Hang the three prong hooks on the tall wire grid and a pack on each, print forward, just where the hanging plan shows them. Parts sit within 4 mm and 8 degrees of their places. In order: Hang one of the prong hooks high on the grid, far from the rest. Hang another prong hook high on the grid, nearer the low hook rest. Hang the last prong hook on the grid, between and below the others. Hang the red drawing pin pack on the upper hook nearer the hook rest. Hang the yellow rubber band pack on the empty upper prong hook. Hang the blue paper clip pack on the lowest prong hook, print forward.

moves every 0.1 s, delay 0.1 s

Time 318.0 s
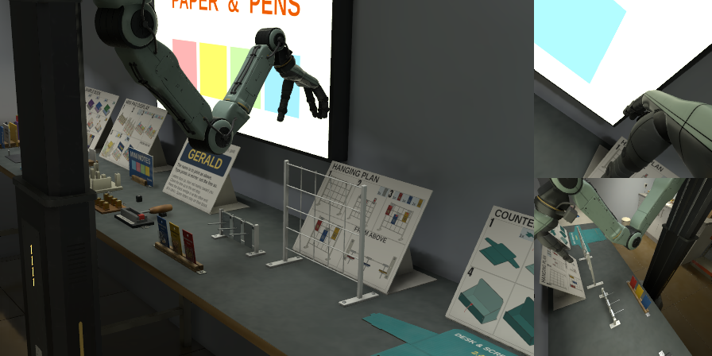C515 R528603828500600500583500556115t519487648i527625649m505626650r484626645e465606762

hold
B496500501
B487500503
B475500506
B464500510
B456499512
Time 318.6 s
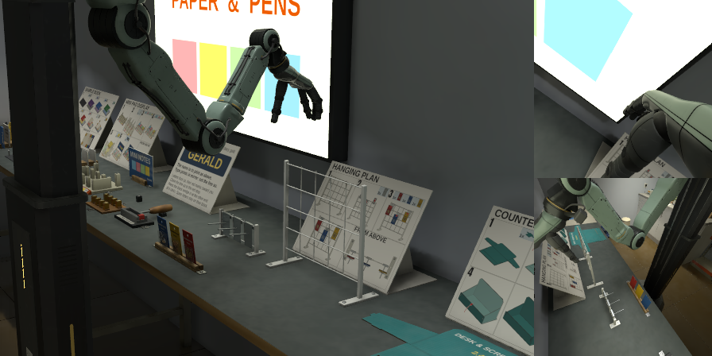C515 R521603826499600500582501557115t519487648i527625649m505626650r484626645e459606759

B449499514
B446499513
B447499513
B450499512
B456500510
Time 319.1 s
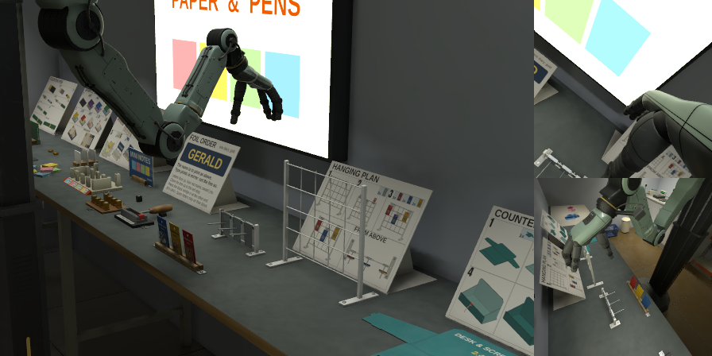C515 R487603814500600500578500562115t519487648i527625649m505626650r484626645e429606743

B465500508
B476500507
B488500504
hold
hold
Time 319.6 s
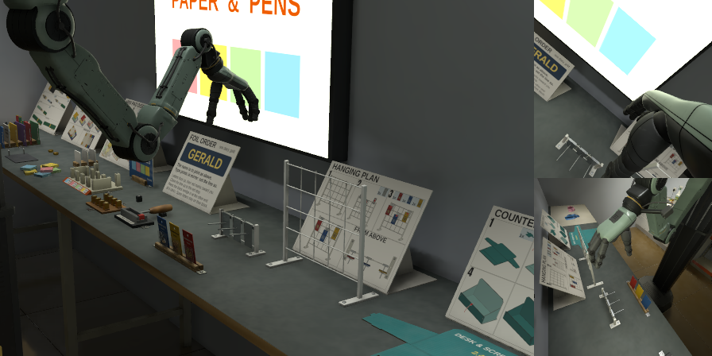C515 R475602808500600500577500564115t519487648i527625649m505626650r484626645e419606737

hold
hold
hold
hold
hold
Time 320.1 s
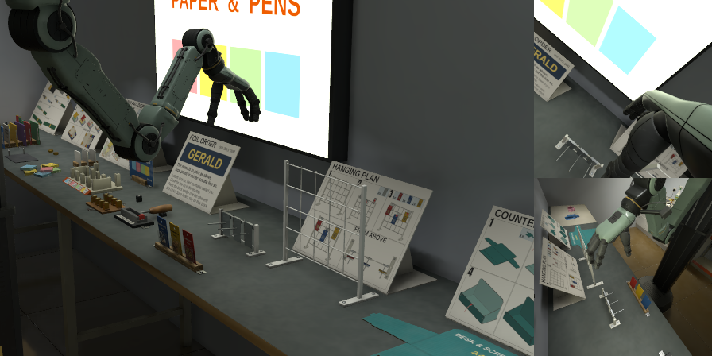C515 R476602809500600500577500564115t519487648i527625649m505626650r484626645e419606737

hold
Ri499500500m500497500
Ri497500500m500477497r500485501
Ri495500500m501444479r500454492
Ri494500499m502436451r502429461
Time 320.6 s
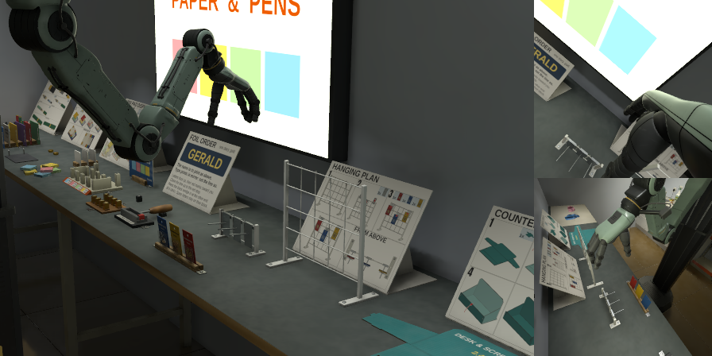C515 R476603809500600500577500564110t519487648i525625649m505608648r484615646e419606737

Rm502458448r503443442
Rm502485466r503474451
hold
Rm500499496r500499492
Rt500501500i499501500m500500498r500501495
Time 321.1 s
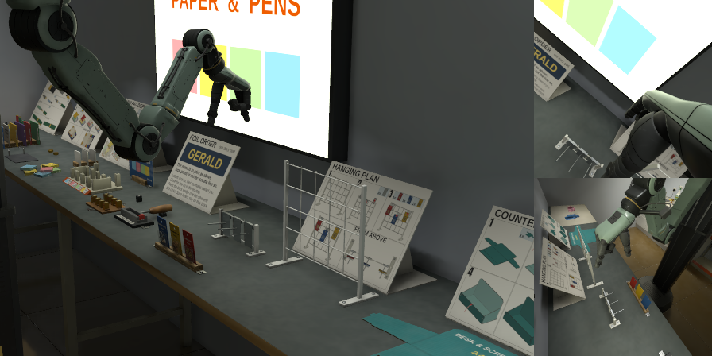C515 R476603809500600500577500564080t520487647i520620650m508552591r487547584e419606737

R501506501t500504501i499497500
R502515502t500507501i500494500
R502528503500501500500t500509501i500491500
R503539505500502500500t500510500i500491500
R504546506500502500500t500510500i500490500
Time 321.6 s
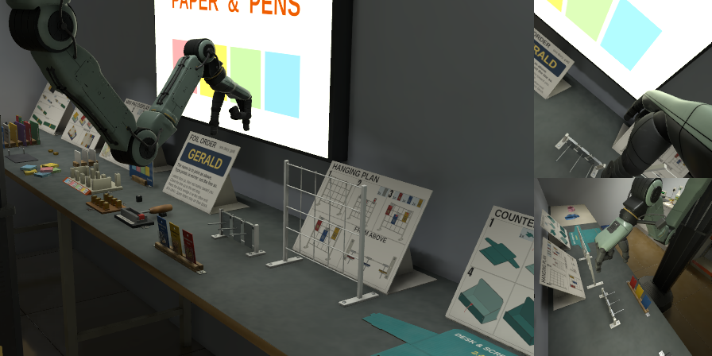C515 R477612810500600500578501563067t520496649i520611650m508552590r487548580e417608735

R504549506501502499500t500510500i500490500
R504551506501502499500t500510500i500490500
R504551506t500511500i500490500
R504550506501502499500t500511500i500489500
R504551506t500510500i500489500
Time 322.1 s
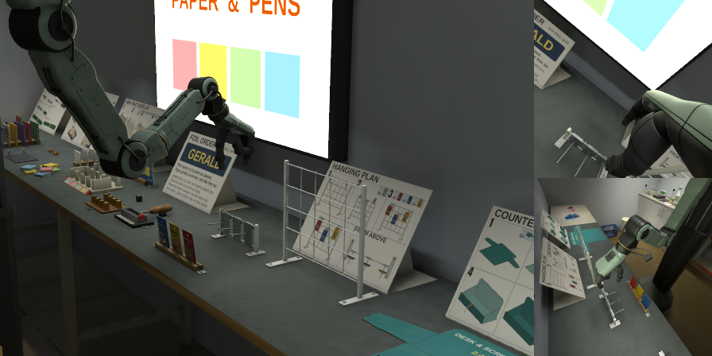C515 R479639813500600499580501560042t520513649i520595650m508552590r487548580e412615728

R504550506501502499500t499510500i500489500
R503548506t500510500i500494500
R502544505t500510500i500494500
R502541502501501499500t501502499i501494499r500500499
R501532501t500499500i500498500
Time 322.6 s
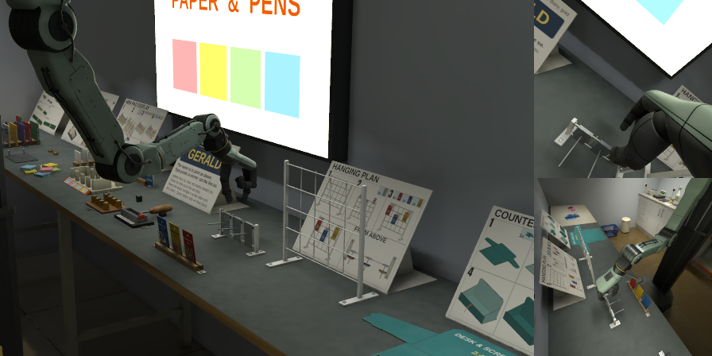C515 R481666816500600500581500558020t519528649i520582650m508552590r487548580e409617726

R500523501t500501500
R500512500t500504500
R500504500500500500500i500496499
R500500500t501512497i502487496m500500497r500500498
Rt500501500i500501500m500501500r500500501
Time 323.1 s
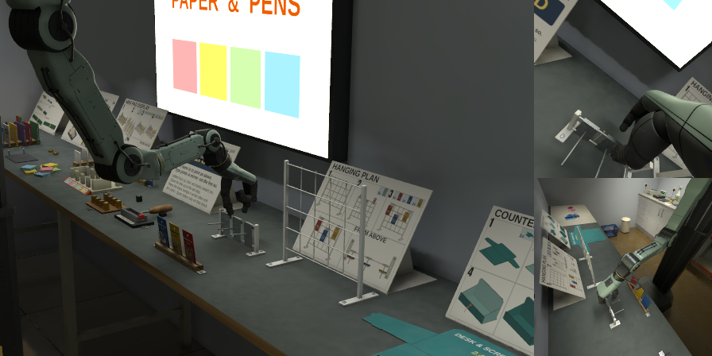C515 R482674816500600500582500557015t520531648i520578650m508552589r487548579e409617726

Rt499497501i499504501m500500501r500500501
R500505499t499498502i499502502
R499512498t499503501
R499516498t500506500i501495500
R500515500t500507500i501494500
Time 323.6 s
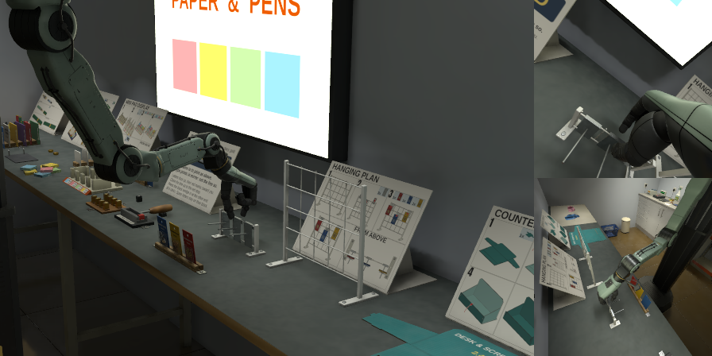C515 R481678816500600500582500557011t519534649i521576650m508552590r487548580e409617725

R500510500t500506500
R500504500t500505500i500495500
Rt500506500i500495500
Rt500505500i501495500
Rt500506500i500499500
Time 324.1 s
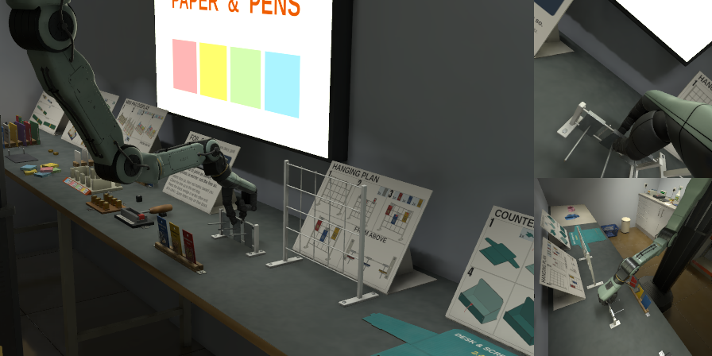C515 R481682816500600500582500557000t519543649i521569651m508552590r487548580e409617725

Rt500503499i501496499
Rt500506497i501492497m500500497r500500498
Rt501509496i502489496m500499496r500500496
R500495500m500500496
R500486500m500500496r500500496
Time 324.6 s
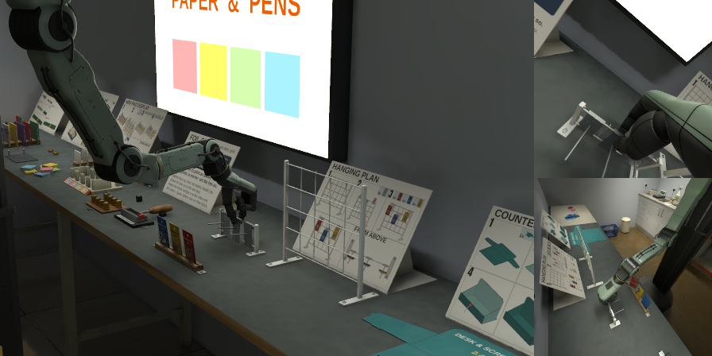C515 R481682816500600500582500557000t520545648i522568650m508552586r487548577e409617725

R499476499m500500496r500500497
R497467498i501490497m500500496r500500497
R497459495500499500500m500500496r500501497
R498453491
R503452484m500500496r500501497
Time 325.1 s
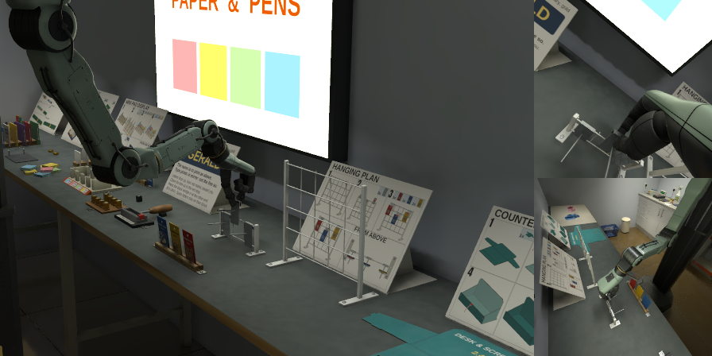C515 R480665814501600501582499558000t519545648i522567650m508552580r487549572e408618724

R508454478
R511456474m500501497r500501497
R513457473499501501500
R514459471
R515460470m500501499r500501499
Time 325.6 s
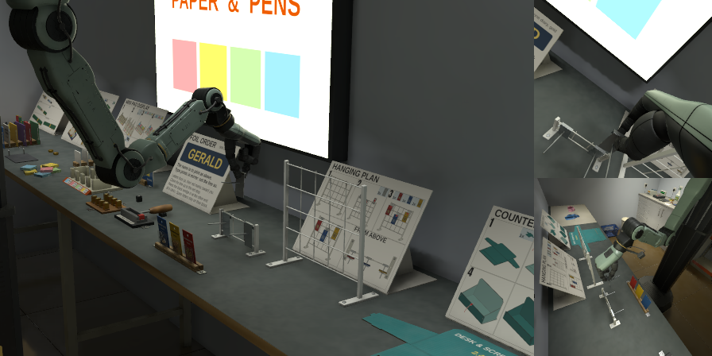C515 R486638800501600501582499557000t519545648i522567650m508553576r487550568e412618720

R519464467
R523468465
R527475462499501501500
R530482460
R531489460500501501500
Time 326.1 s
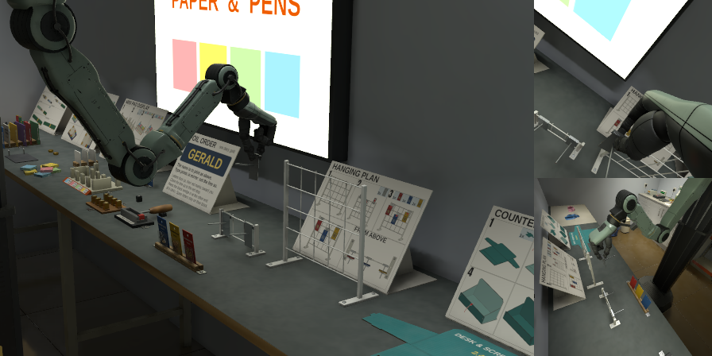C515 R497623782500600500582500557000t519545648i522567650m508554575r487551567e419616718

R532494460500502500500
R533498460499502500500
R534498460
R533498460499501500500
R533498460499502500500
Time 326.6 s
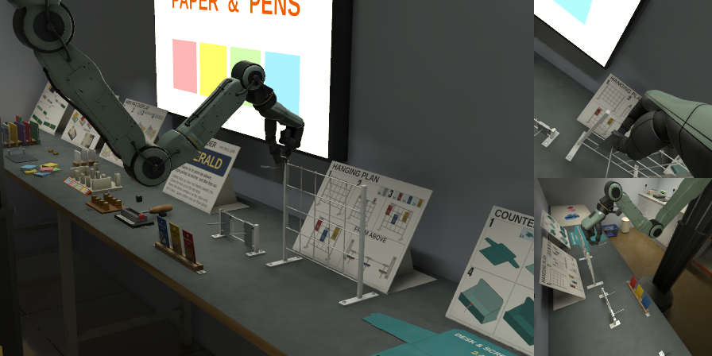C515 R515620759499600500584500555000t519545648i522567650m508554575r487551567e429614709

R533498460
R533498461500501500500t503509498
R533498461500502500500
R533498460
R533498460
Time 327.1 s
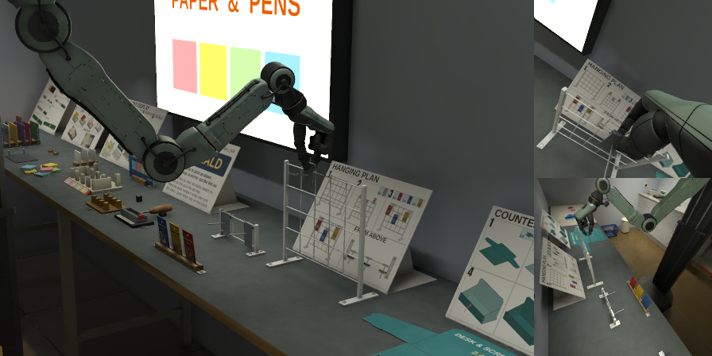C515 R534620737498600499585502552000t520544649i522567650m508554575r487551567e440609700

R533498460500502500500
R533500465
R532503472
R527505482
R520505492
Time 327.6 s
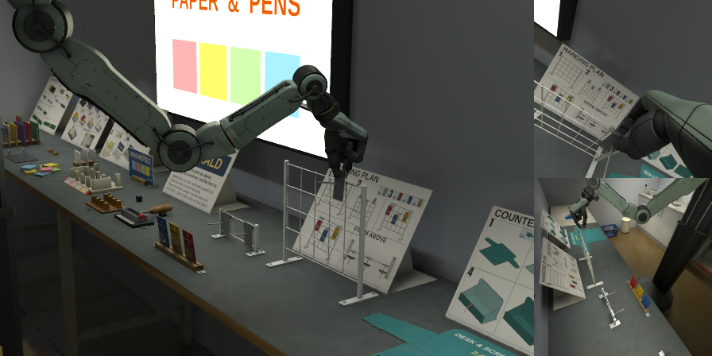C515 R552620718498600500586502551000t520544649i522567650m508554575r487551567e451600691

R511504498
R504501501
R500500501
hold
hold
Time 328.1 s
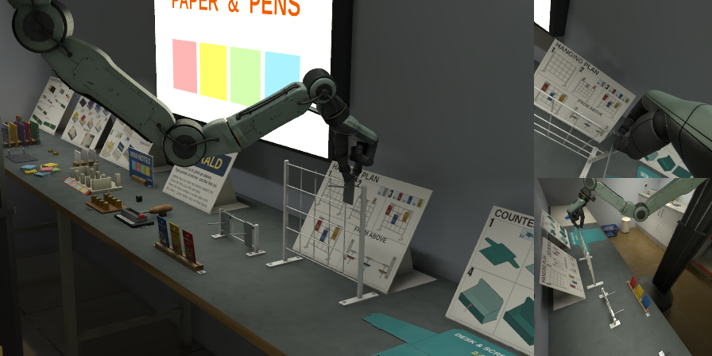C515 R556622717498600499586502551000t520544649i522567650m508554575r487551567e455597690

R502502502
R506504505499498500500
R506507505
R503508503
R500508500501500499500
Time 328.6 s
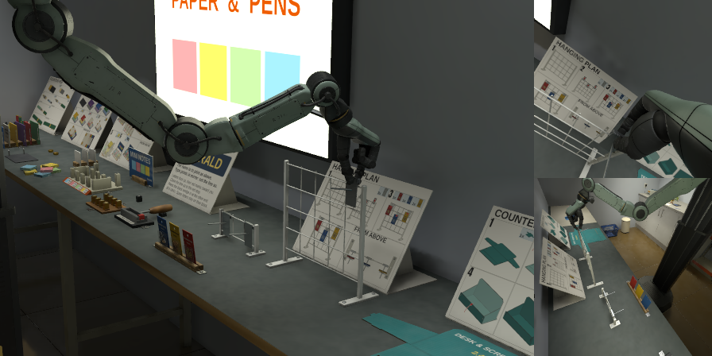C515 R558624718498600498585502552000t520544649i522567650m508554575r487551567e456595691

R499507499
R499505499501500498500
R499504499501500498500
R499503499502500498500
R499502500502500498500
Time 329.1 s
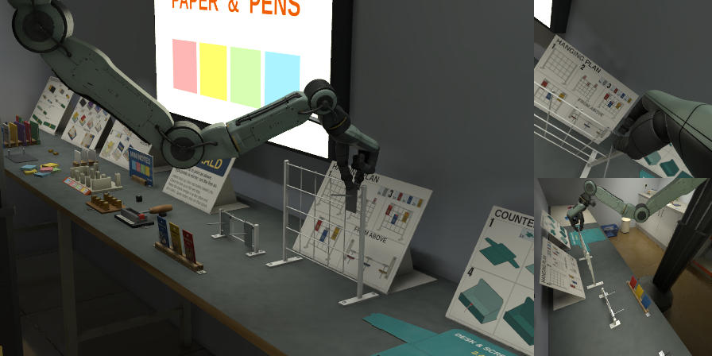C515 R558628718501600500585499552000t520545649i522567650m508554575r487551567e454598690

R499502500
R500501500500500499500
R500500500
hold
Rt502509497i501492497
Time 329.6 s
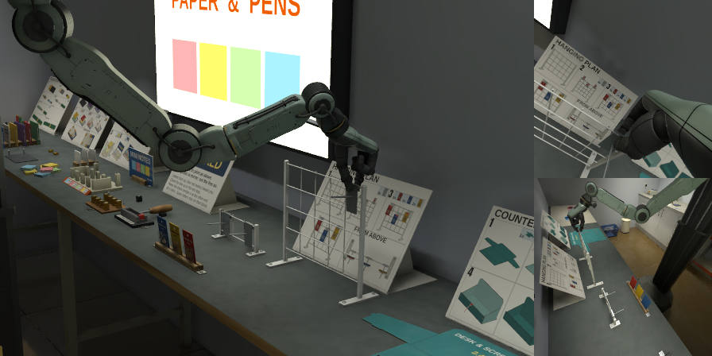C515 R558628718503600502585496552000t520545649i522567650m508554575r487551567e452599690

Rt501504499i501496499
R500500501499500499500t500499500i500501500
hold
R499500501499500500500t500499500
Ri500501500
Rt500498500i499502500
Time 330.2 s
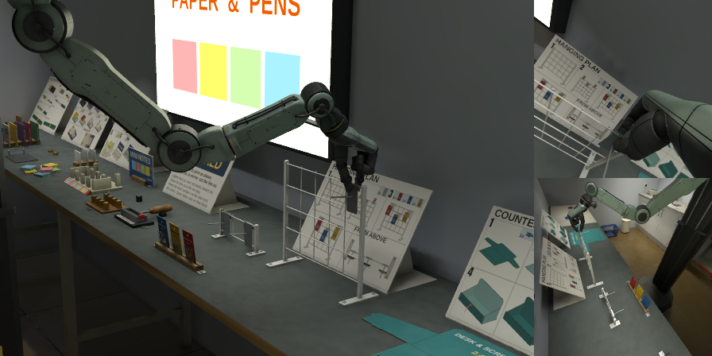C515 R558628718504600500585497552000t519543649i522569650m508554575r487551567e452600690

Rt500494500i499506500m500500502r500499502
R500499499t500492500i499508500r500498506
R500493499501500500500t500491500i499510500m500498508r500499506
R500485500502500501500m500498510r500499507
R495480507r500499506
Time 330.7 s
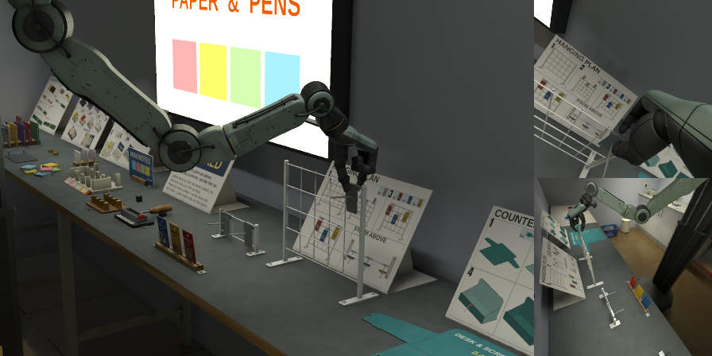C515 R558626718504600501585496552013t519533649i521579650m508553581r487550573e453599690

R487478516m500501504r500499505
R477484527499499500500m500500503
R470493535499499501500r500500502
R467499540m499500502
R467500540500499501500
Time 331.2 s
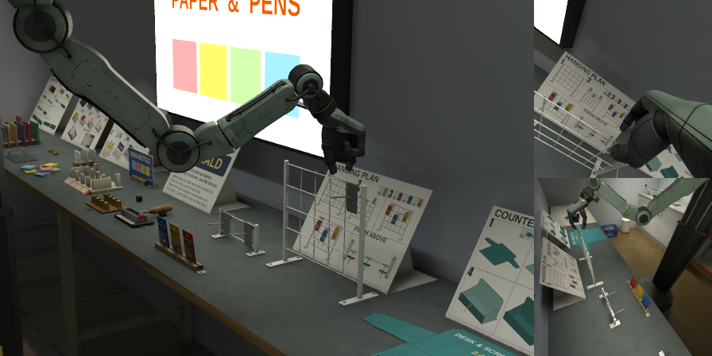C515 R549618729503600502585497553016t519531649i520581650m508552588r487548579e449602695

R468500539500498501500
R468500539
R467500540500499501500
R467499539
R467499539499499501500
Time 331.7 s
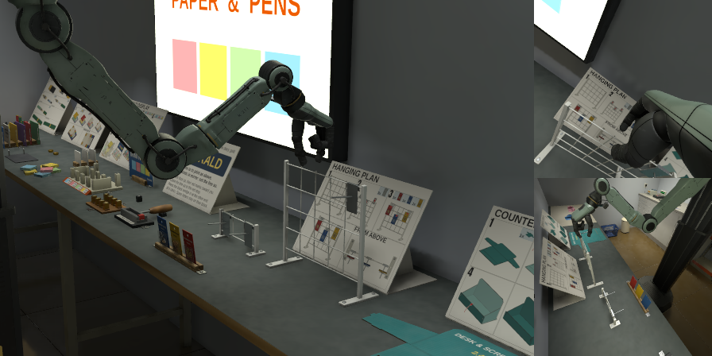C515 R531618751502600501584497554016t519531649i520581650m508552589r487549580e439608705

R467499540
R467500539500499502500
R468501539
R468503539500499501500
R468506539
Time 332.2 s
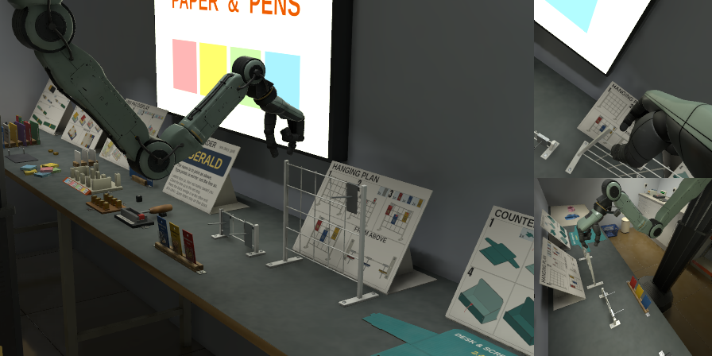C515 R512618773501600501583499555016t519531649i520581650m508552589r487549580e430611715

R469511539500499500500
R470516539
R472520537500499501500
R474524535
R476529534
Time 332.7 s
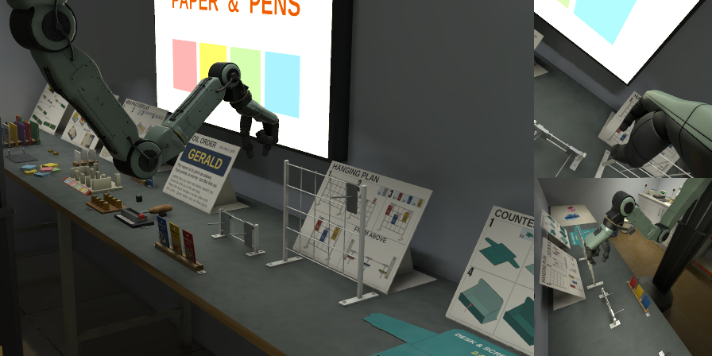C515 R495625795500600500582500557016t519531649i520581650m508552589r487549580e420613724

R477533532
R478535531
R480535530
R480535530
R480536530
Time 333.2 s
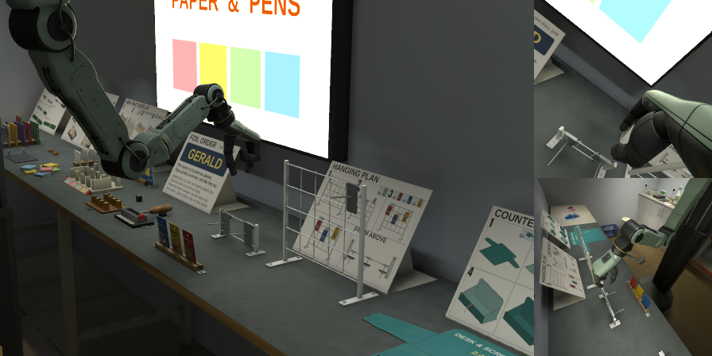C515 R483643813499600499582501557016t519531649i520581650m508552589r487549580e412615728

R481536528501500499500
R482536526
R487536520
R492537513
R496531506
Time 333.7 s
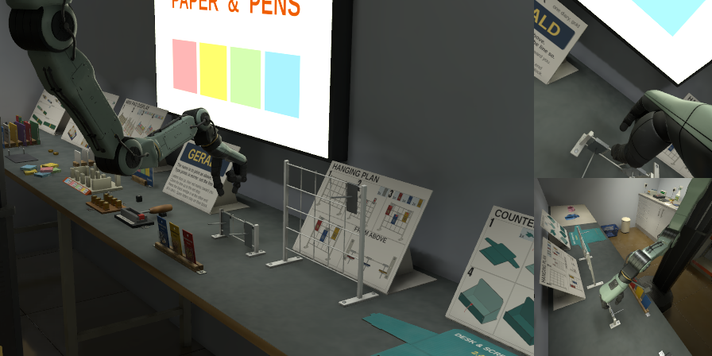C515 R473664827500600499582500557016t519531649i520581650m508552589r487549580e407614733

R500522501
R501512500
hold
R500500500
R500500499
